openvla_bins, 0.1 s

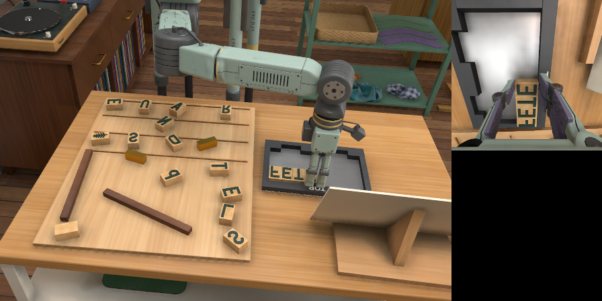R 211 51 1028, -4 77 64, -12 63 -76, 44. Base. Camera 728, 3 -77 -64

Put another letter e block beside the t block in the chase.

127 128 128 129 127 127 115 128 128 128
